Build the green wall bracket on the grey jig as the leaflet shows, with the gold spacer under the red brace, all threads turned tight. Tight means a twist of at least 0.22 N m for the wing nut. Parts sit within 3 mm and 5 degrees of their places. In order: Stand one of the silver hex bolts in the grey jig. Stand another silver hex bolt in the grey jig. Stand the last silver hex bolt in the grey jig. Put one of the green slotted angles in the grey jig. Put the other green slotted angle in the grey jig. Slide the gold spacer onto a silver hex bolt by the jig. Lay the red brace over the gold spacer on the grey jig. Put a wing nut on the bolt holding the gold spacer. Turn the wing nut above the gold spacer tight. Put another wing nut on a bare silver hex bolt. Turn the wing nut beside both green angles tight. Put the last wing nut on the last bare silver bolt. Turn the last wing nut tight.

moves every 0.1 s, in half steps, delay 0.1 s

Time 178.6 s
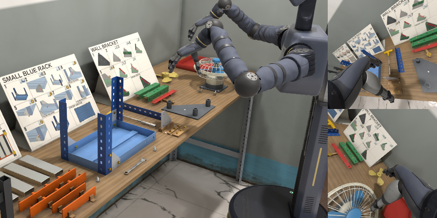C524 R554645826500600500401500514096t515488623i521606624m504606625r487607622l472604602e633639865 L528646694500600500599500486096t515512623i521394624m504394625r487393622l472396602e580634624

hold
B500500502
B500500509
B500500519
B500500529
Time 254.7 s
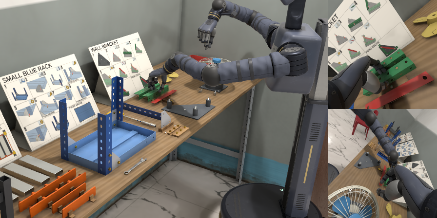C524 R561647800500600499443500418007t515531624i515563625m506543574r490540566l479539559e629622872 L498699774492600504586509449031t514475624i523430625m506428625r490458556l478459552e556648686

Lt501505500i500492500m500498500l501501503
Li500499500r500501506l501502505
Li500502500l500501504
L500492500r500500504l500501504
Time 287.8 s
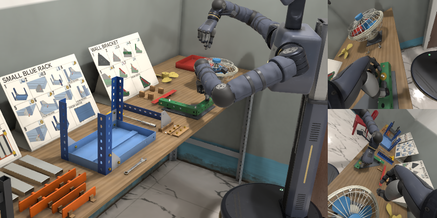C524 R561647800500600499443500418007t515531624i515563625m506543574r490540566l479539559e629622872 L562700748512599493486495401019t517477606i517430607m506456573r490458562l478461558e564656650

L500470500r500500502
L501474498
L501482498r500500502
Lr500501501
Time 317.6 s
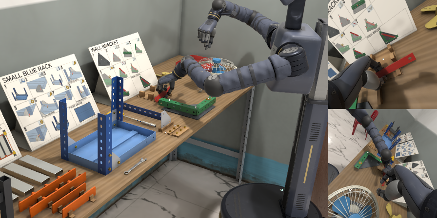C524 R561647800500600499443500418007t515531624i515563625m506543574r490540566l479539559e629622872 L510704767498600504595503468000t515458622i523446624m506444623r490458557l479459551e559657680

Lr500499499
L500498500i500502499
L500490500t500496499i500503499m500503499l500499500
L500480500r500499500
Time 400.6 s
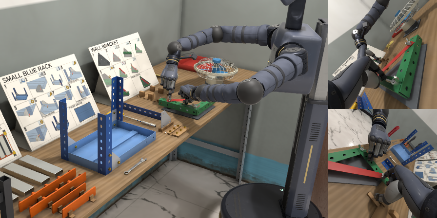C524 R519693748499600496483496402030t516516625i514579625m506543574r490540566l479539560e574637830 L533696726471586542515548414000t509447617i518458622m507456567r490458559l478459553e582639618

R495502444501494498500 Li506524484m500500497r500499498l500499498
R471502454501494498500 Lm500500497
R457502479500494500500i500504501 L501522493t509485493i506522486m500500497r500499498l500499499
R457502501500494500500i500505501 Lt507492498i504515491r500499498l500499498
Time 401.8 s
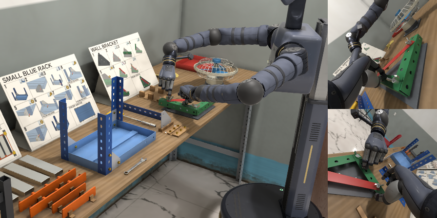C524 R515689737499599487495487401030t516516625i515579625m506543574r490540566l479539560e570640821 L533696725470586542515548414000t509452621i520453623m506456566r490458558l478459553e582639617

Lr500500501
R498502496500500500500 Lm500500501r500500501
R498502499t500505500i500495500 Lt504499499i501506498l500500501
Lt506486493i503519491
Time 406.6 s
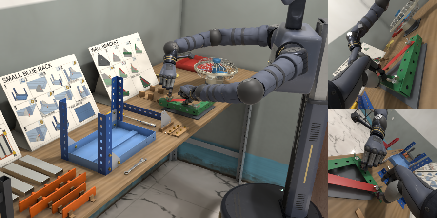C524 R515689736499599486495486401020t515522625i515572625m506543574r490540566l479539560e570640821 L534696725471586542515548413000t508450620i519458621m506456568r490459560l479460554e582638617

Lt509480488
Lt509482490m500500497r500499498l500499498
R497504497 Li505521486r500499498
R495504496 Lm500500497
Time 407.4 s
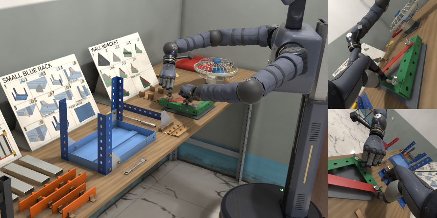C524 R515689736499599486495486401020t515522625i515572625m506543574r490540566l479539560e570641821 L534696726471586542515548413000t509448619i519461621m506455562r490456555l478458550e582638618

R497504500500502500500t500506500i500495500 L498516496t505510505i501492502r500500499l501500500
R497506500500504500500 L498500496t505510505m500501502r500501502l501501502
R497508500500506500500t500506500i500494500 L502482494t504508503i501495502m500502504r500502504l501502504
R500512500500506500500t500501500i500498500 L508460491m500502505r500502504l501502504
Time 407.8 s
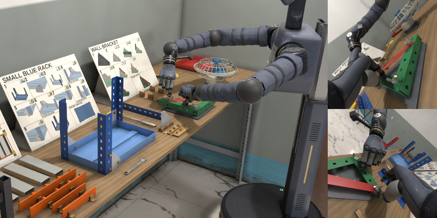C524 R514690736499599486493486401014t515527625i515568626m506543574r490540566l479539560e570641821 L534696725472586541516547413000t509452622i520457621m506454562r490457555l478458550e582636617

R503514500500508500500t501505499i501494499m500500499r500500499l500500499 L520448473i501495502m500501504r500501503l501501503
R503516500500516500500t500502500i500497500m500501500r500501500l501500500 L537452450t503507502m500500503r500500502
R500514500500526500500t500504499i500496499r500500499 L550462432
R500510500500538500500t499500500i499500500r500500501 L555470423r500500501l500500501
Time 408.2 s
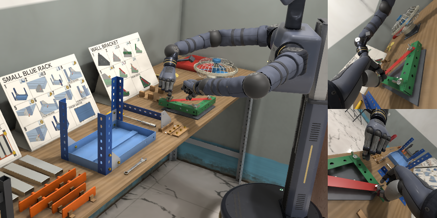C524 R514693736498599486483486402008t515530624i515563625m506543574r490540566l479539559e571641824 L539686717471586541516547413000t509453622i520456621m506456567r490458559l479460554e594631608

R503506500502546501500e505462525 L554476428i501496502m500500501
R504502501500550500500 L546484440
R503500500500552500500t500499500e501460511 L536488452
R503502500498554499500e504494508 L527492462t502504502
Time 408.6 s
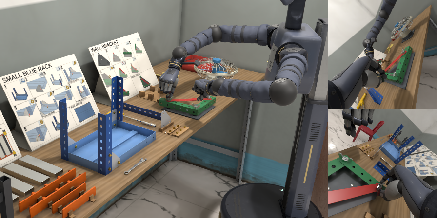C524 R514694736493599488452486413008t515531624i515564625m506544574r490540566l479539560e572633828 L550681703471586541516547413000t509455623i521455621m506456568r490458560l478460555e613631600

R503502497498558499500e505522504 L519496472
R501500498500560500500i500499500 L515498479
R500500497500570500500 L514496480
R500500497500584500500t502500500 L513496482t502496499i501504499
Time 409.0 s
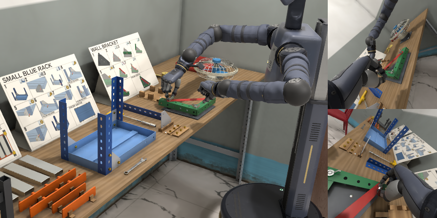C524 R515694736489599492421487440009t514530624i515564625m506544574r490540566l479539560e572638827 L554680697471586541516547413000t510459624i521452623m506456568r490458560l478460555e620629598

R500500497502594501500e478528434 L509498487t502492497i501507497m500500498r500500498l501500499
R498500496502598501500t502501501 Lm500500497r500499497l501499498
R498500496500598500500e475520403 Lt502499500i499500500
R498500496500598500500i500499500 Lt501505502i497495502
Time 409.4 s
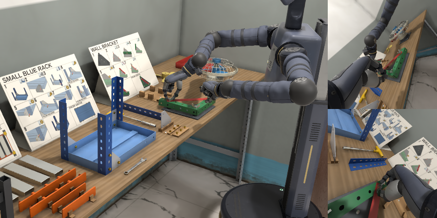C524 R515694736486599500401486503010t514529625i515563625m506544574r490540566l479539560e567644811 L555680695471586541515547413000t511453622i523457621m506456566r490458558l479459553e622628598

R498502496503592500500t503502500i500499500 Lt502501501i498499501m501500500r500501500
R500502497503582500500e493512400 Lt502503501i499498501r500501501
R500502497501568498500t503502499e495494417 Lm500500502r500501502l500501501
R500502497501554498500t503502499e496484434 Lt502503501l500501502
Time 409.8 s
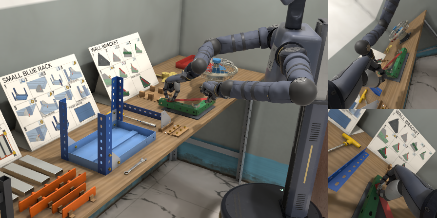C524 R515694735489599508422486561009t514530625i515563626m506544574r490540566l479539560e566646791 L555680695471586541516547413000t510456623i521454622m507456565r490458558l479459553e622628598

R498500499501534498500 Lm500500502
R500500500500516500500 Lr500500501
R500500500500504500500
hold
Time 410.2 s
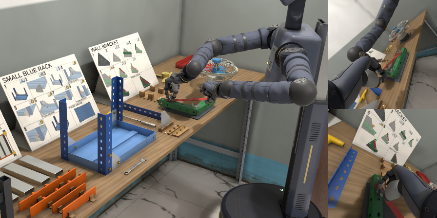C524 R515694735491599511437486576008t515530624i515563626m506544574r490540566l479539560e565645785 L555680695471586541516547413000t510457623i521454622m507456567r490458560l478460554e622629598

hold
Li500498500
hold
R502498501 L498500499
R502496501
Li500499501
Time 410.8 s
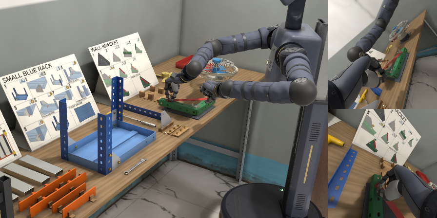C524 R515694735491599511436486576008t516530624i515563626m506544574r490540566l479539560e565645785 L555680695471586541516547413000t510457623i521453622m507456567r490458560l478460555e622629598

hold
hold
R502500501500488500500
R502498501500474500500t501501500i499500500
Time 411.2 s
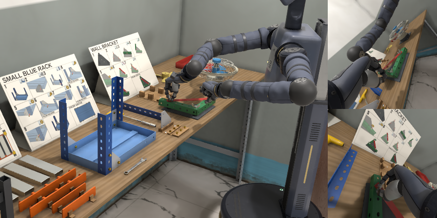C524 R515694735491599511434486574008t516530624i515563626m506544574r490540566l479539560e565645787 L555680694471586541516547413000t509457624i521453623m507456567r490458560l478460555e622629598

R502492501500462500500i499500499 L502500501
R502486501500456500500t500501500
R502480504500456500500t499500500e497476553
R502478501500462500500i500500501
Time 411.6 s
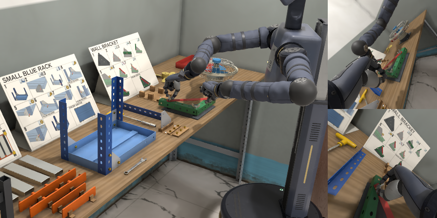C524 R515691736488599508415486551007t516531624i515563625m506544574r490540566l479539560e565642797 L555680695471586541516547413000t509457624i521453623m507456567r490458560l478460555e622629598

R502484501500478500500t499499500
hold
hold
hold
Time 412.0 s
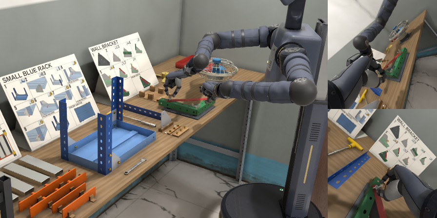C524 R515689736487599506411486542008t515530624i515563626m506544574r490540566l479539560e565640800 L555680695471586541516547413000t509457624i521453623m507456567r490458560l478460555e622629598

R500496500498490499500t500493500i500508499
R500490500498478499500t500492500 L499500502
R499486502498466496500 L491502513497496497500
R499484502498456496500 L481502526491492495500
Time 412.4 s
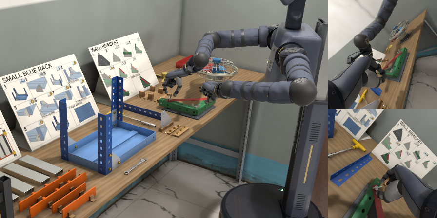C524 R515687735488599504405487529019t515523624i515570625m506544574r490540566l479539560e565639805 L554680695472587540517546413000t509457624i521453623m507456567r490458560l478460555e621629598

R499484502498450496500e510480559 L476502535488490492500
R499486504498448496500e511482554 L470502538487488491500
R499486504500448494500e513484550 L468502541486484488500
R499488502500450494500e512488542 L463504547488480487500
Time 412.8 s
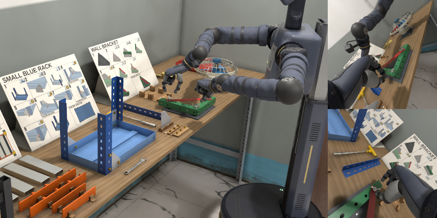C524 R515685736491600500401491492020t515523624i515571625m506544574r490540566l479539560e567635816 L549681703475592530527536411000t509457624i521453623m507456567r490458560l478460555e608629601

R497490500501452496500e511490536 L459506552489476485500
R496496502501452496500e511494530 L452508556493474486500
R497504503501450496500 L446512564506472492500
R499512502501450496500 L443518567518470497500
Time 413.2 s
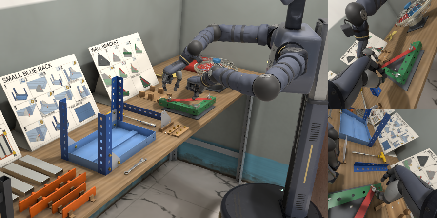C524 R514683736495600498410494457020t515523624i515571625m506544574r490540566l479539560e570634823 L539683715479595523545530416000t509457624i521453623m507456567r490458560l478460555e590632611

R499516502500456497500 L451524561524474502500
R498514499501466498500 L460530547525480508500
R500516500501482498500 L474536530519486508500
R503516500 L486538517513490506500
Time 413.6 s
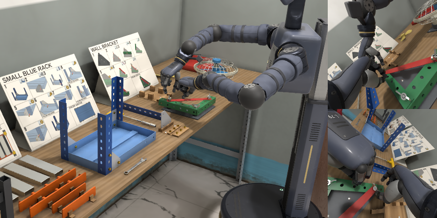C524 R514687736497600498423496436020t515523624i515571625m506544574r490540566l479539560e571635824 L530689726472590534556544430000t509457624i521453623m507456567r490458560l478460555e585647618

R503512500500498500500 L495532506
L499522502
L500510500502500501500t503501501
hold
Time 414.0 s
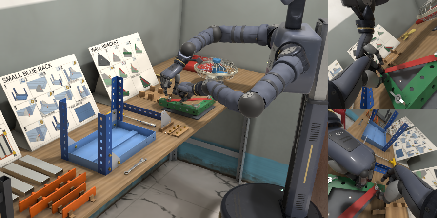C524 R514688736497600497424496436020t515523624i515571625m506544574r490540566l479539560e571636825 L529694727470588536557547432000t510457624i521453623m507456567r490458560l478460555e586652619

hold
hold
hold
R535500514e511492525 L500504500
R565502526 L498508499
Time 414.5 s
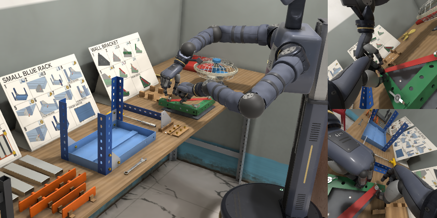C524 R517689737497600498424496436020t515523624i515571625m506544574r490540566l479539560e572636826 L529694727470588536557547432000t510457624i521453623m507456567r490458560l478460555e586653619

R550504521 L500508500
R519508508 L502508501
R500516500501492498500 L498512499
R496522499501484498500 L498518499t503495498i501505498m500501501r500500501
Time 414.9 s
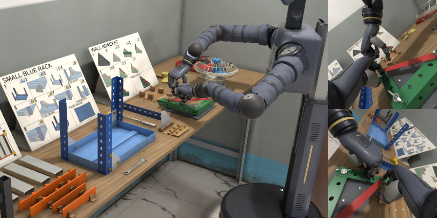C524 R524690739497600498425496434020t515523624i515571625m506544574r490540566l479539560e574636831 L529695727470588536556547432000t510456624i521453623m507456567r490458560l478460555e586654619

R494522498500480500500 L497520500t504483492i503518491r499500500
R494518498500480500500 L496518502t506474485i505528483m500500499r500500499l500500499
R493510496500480500500 L497514500t506477486i506526483m500500497r500499497l500499498
R491502492500480500500 Lt506486493i507516490m500500497
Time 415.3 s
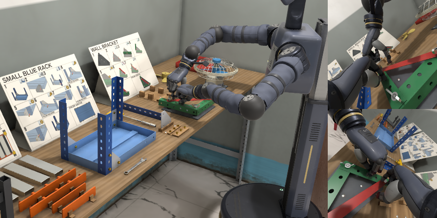C524 R523694739497600498434496425020t515523624i515571625m506544574r490540566l479539560e574638831 L529696728469588537556548432000t508447619i519461619m507456567r490458560l478460554e587655619

R488500487500480500500 Lt504497500i504506496m500500497r500499497l501499498
R485500487500480500500 Lt503505504i504497500m500500497l500499498
R481500492500480500500 Lt503511506i503490503r500499498
R477500493498480499500i499503501 Lt503510505m500500498
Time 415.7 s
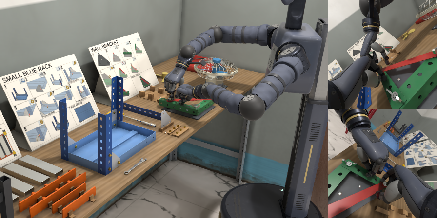C524 R520694737498600497448497415019t515523624i516568624m506544574r490540566l479539560e572638828 L529696727469588536556548433000t509450621i521458620m507455564r490457556l478458551e587655619

R477500496498480499500 Lm500501500r500500501l501501501
R476502501500480500500i499504501 Lt504497499i501506498m500501502r500501503l501501503
R475502505500480500500i499504501 Lt506485491i503521489l501501502
R475500511500480500500 Lt507479486i502525486m500501500r499500500l501500500
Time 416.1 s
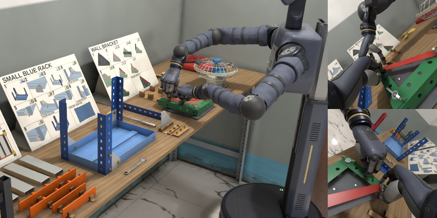C524 R516694736499600496461496408020t515522624i516570625m506544574r490540566l479539560e571640824 L529696727469588537556548433000t512447621i523457621m507455565r490458559l479459553e587655619

R478500513500482500500 Lt505481487i501522487m500500499l500500499
R482502511500482500500i499502500 Li505521487m500500499r500499498l500499498
R485502511502480501500 Lt509484490m500500499r500499498
R489500509502480501500i499499499
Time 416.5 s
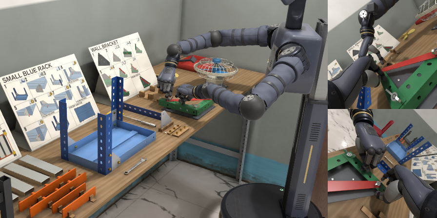C524 R512693739499600496475496403023t515522624i515576626m506544574r490540566l479539560e570642821 L529696728469588537556548433000t509445618i519462620m506455564r490457557l478458551e587655619

R500498500500480500500i499497499 Lm500500499
R509494489498480499500i500494499e495498488 Li505519487
R510484488489482501500i500494499e500502500 Lt508490496i504513492m500499497r500499498l500499498
R508474491482482503500 Lt506497501i502505496
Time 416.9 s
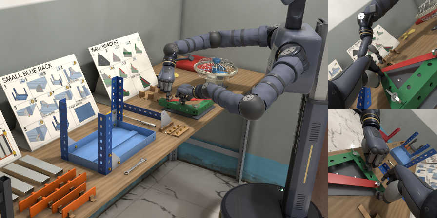C524 R514691737499600493489493401021t515522624i514572625m506544574r490540566l479539560e570643820 L529696728470588537556548433000t509446617i519463620m506454563r490457556l478458551e587655619

R505482497486488501500i501499500 Lt505505505i501497500r500499498
R500494500493496499500 Lt505511506i500490502m500500498r499499498l500499499
Lt505509505i501491503m500501502r500501501l500501501
Lt504508504m500502504r500502503l501502503
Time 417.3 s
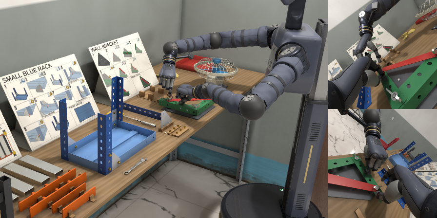C524 R514689736499599486495486401021t515522624i515572625m506544574r490540566l479539560e571644821 L529696727470588537556548433000t509450621i520459619m506454560r490456554l478457549e587655619

Lt505503501i501499501m500502506r500502505l501503504
Lt507490494i503511495m500502505l501501504
R498502499 Lt508479486i504522487m500501503r500500501l501500501
R498504499 Lt508480487i505522487m501500500r500499499l500499499
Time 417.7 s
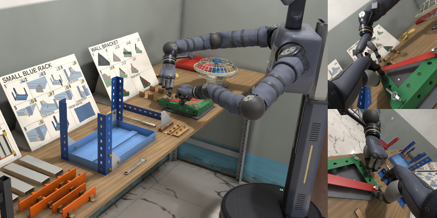C524 R514689736499599486495486401021t515522624i515572625m506544574r490540566l479539560e571644821 L529696727469588537556548433000t509447619i519462619m506456565r490458559l478459553e587655619

Lm500500499r500499498
Lt509482490i505518488m500500499r500499498l500499498
Lm500500499
Lt510482490i504518488
R500502500500496500500t500505500i500496500 L498508496t509487493i503513492m500500499r500500499
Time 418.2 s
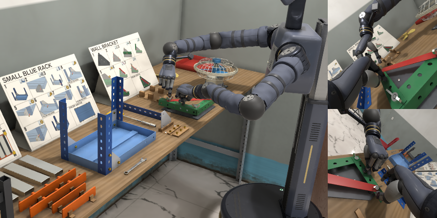C524 R514689736499599486494486401021t515522624i515572625m506544574r490540566l479539560e571645820 L529696727469588537556548433000t509447618i519463619m506455563r490457556l478458551e587655619

R498504499500488500500 L498494496t507494498i502506496m500499497r500499498l500499498
R498508499501488498500 L504476493t506502502i501499499
R500512500501496498500t499504500i499496500 L513456488t505509506i500490503r499499498
R502514501500506500500t499504500i499496500 L533450473t505509505m500501501r500500501l500501501
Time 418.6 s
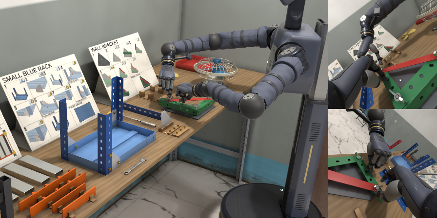C524 R514691736501599486500486401013t515527624i515568625m506544574r490540566l479539560e570646818 L530691726470588536557547432000t509450621i520462619m506454561r490456554l478457549e587651617

R502516501499516502500t500503500i500496500 L553454456t504508504i500491503m500502504r500501503l501502503
R502514501500528500500t501503499i501497499r500500499 L566464444t504507503m500502505r500502504l501502504
R503510500502538501500t500501500i500498500 L572472440m500501505r500502504
R501504498502548501500t500503499i500497499e511480536 L568480445t504507502i501494503l501501502
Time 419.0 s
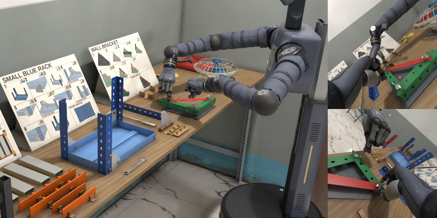C524 R514694736498599487482486403007t515531624i516563625m506544574r490540566l479539560e572646823 L543683715469588536557547433000t509451622i520459619m506456565r490458558l478459553e600643606

R503502500500556500500t500506498i500493498m500500497r500500497l500501498 L556486453t503507502m500500503l501500502
R503500500500560500500t500499500i500501500m500499500r500500499l500500499 L545490462r500500501
R503500500500560500500t500500501i500499500r500500501e504482517 L533494473i501494503l500500501
R503500500500562500500t501503500i500497500m500500499r500500499l500500499 L525496480
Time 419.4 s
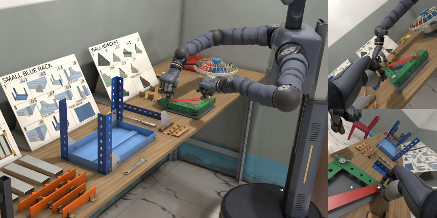C524 R515694736492599489444487418006t514532624i516563625m506543574r490540565l479539558e573641829 L553680706469588536557547433000t509453622i520457620m506456568r490458560l479459555e613636600

R501502498498564499500t501503499i500497499m500500497r500500497l500500498 L520496483t502506502i501495503
R501502498500574500500i500496499 L516498485t502505502
R500500497499584502500m500500497l500501498 L510500488i501496502
R498500496499594502500m500500497r500501498 L505500491
